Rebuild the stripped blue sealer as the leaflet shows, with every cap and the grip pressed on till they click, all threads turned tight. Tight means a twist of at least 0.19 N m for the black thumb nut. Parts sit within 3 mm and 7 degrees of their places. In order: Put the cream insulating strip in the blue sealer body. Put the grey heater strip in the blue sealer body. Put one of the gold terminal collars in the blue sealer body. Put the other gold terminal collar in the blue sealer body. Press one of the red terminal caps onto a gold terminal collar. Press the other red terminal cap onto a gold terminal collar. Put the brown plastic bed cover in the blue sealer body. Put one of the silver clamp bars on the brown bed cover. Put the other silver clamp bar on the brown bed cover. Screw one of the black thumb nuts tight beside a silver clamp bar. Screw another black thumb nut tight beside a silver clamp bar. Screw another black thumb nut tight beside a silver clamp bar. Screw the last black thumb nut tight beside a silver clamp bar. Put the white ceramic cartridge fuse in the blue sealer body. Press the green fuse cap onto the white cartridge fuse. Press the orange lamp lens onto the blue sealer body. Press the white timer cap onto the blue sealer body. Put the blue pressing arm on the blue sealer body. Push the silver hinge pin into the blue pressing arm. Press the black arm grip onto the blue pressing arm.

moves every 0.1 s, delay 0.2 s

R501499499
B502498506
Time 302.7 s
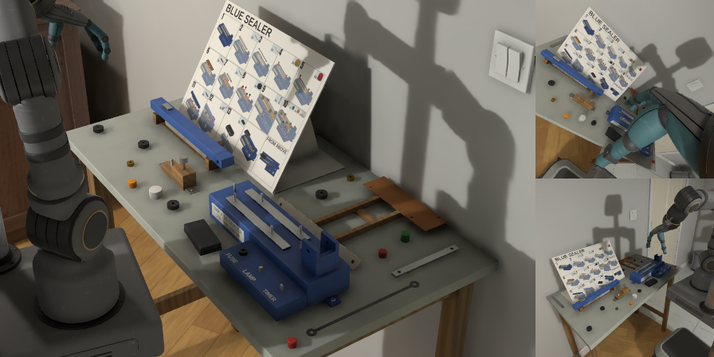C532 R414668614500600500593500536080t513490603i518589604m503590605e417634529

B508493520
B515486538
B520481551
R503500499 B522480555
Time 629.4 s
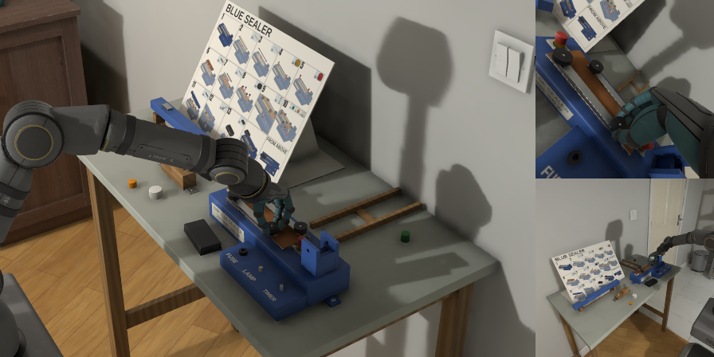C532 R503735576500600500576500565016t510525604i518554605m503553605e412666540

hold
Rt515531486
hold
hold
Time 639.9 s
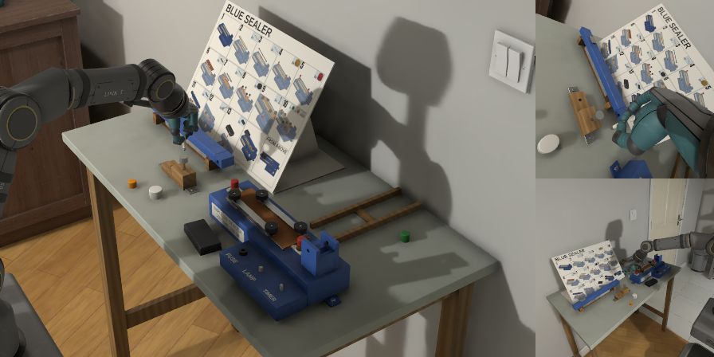C532 R460724632500600501545499589000t515531590i516545591m505537553e399664549

R530499438500487500500
R530499439500487500500
R530500439500487500500
R530502439500487500500
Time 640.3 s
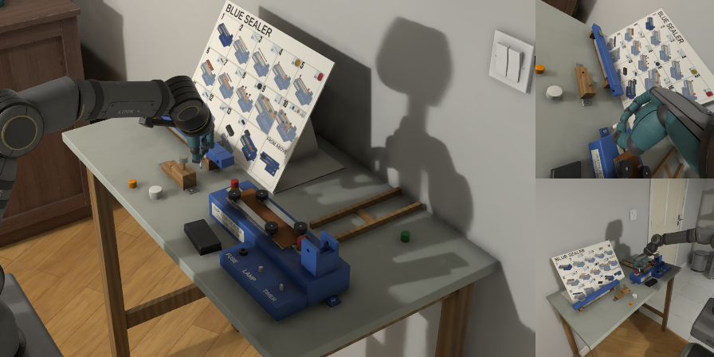C532 R470723611500600500531500595000t515531590i516545591m505537553e403662540

R530505439500486500500e519507491
R529511440500485500500
R527518444499484500500
R523527452499485500500
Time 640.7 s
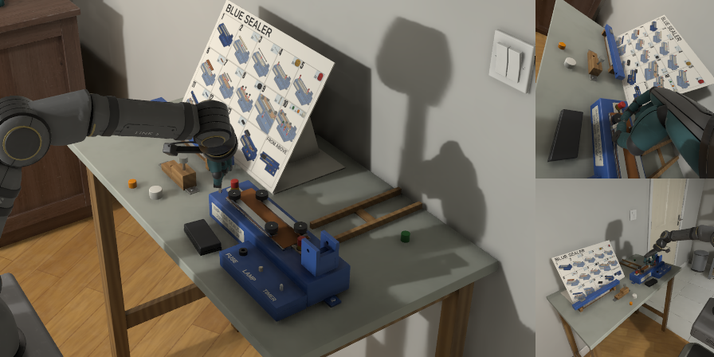C532 R481723590500600501516499599000t515531590i516545591m505537553e409662534

R518534463500488500500
R511533478500492500500
R505527489500495500500
R502517496
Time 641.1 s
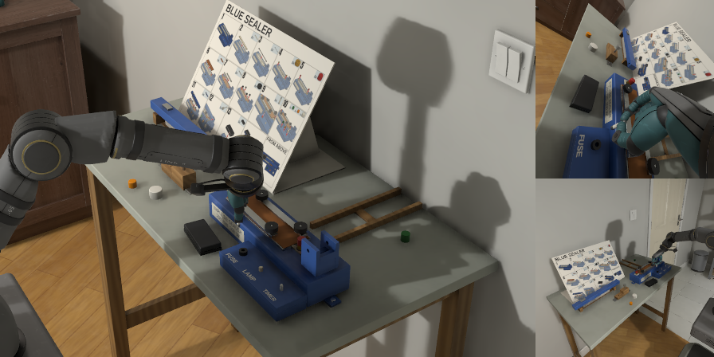C532 R490733572500600500497500600000t515531590i516545591m505537553e420669532

hold
hold
hold
hold
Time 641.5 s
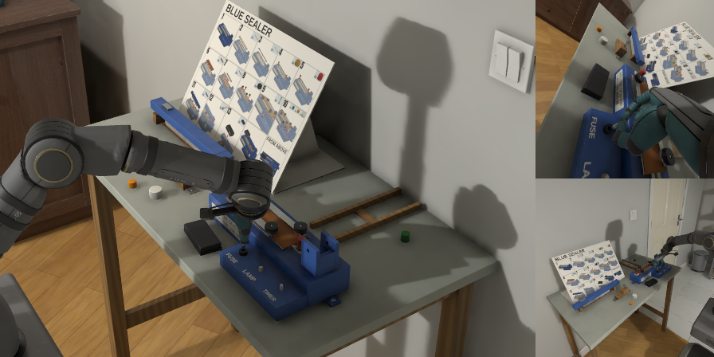C532 R490739571500600500494500600000t515531590i516545591m505537553e421670532

hold
R500501501500500502500
R500502501500500504500
R500503501500500504500
R500503500
hold
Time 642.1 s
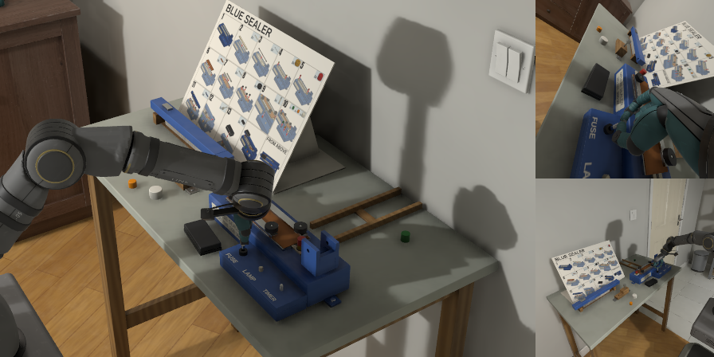C532 R490739571498600500494500600000t515531590i516545591m505537553e422671532

R500502500
R501502500
hold
hold
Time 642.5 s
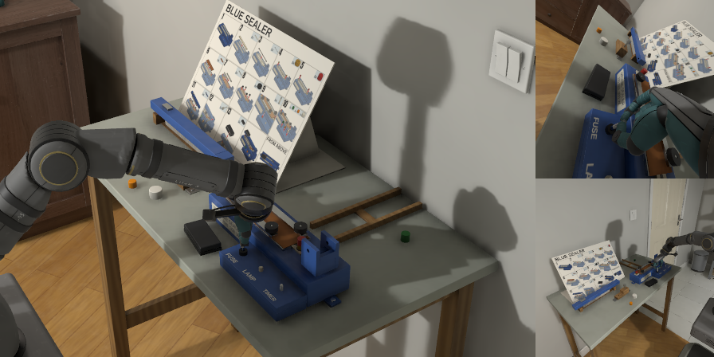C532 R490740571496600500494500600000t515531590i516545591m505537553e423671532

R500500500
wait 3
R501500499
R501501498
R501501499
R501501501
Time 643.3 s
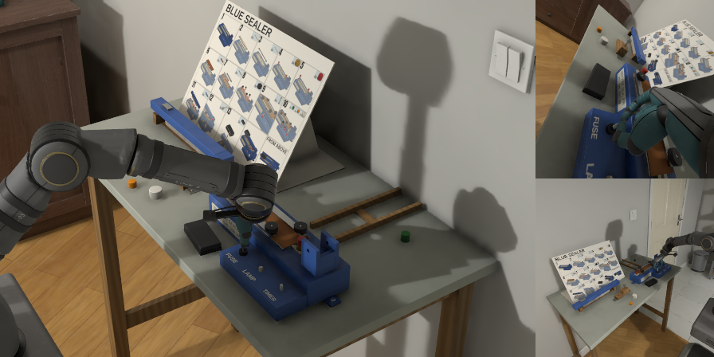C532 R490740571496600500494500600000t515531590i516545591m505537553e423672532

R500501502
R498501502
R497501500
R498501498
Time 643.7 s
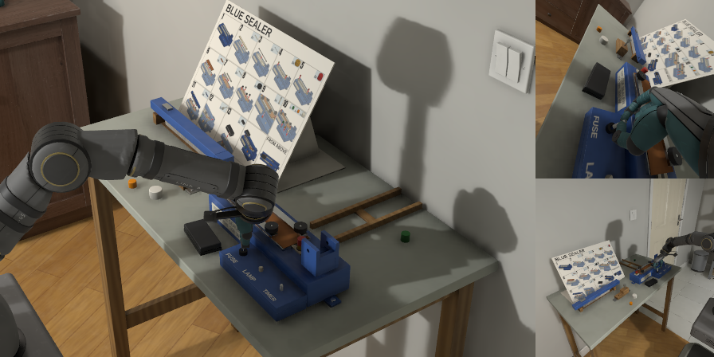C532 R491741571496600500494500600000t515531590i516545591m505537553e423672532

R500500498
R502500499
R502500500
hold
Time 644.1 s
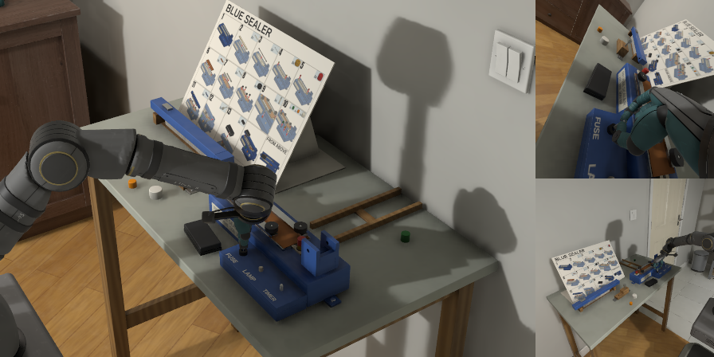C532 R490741571496600500494500600000t515531590i516546591m505537553e423671532

hold
hold
hold
hold
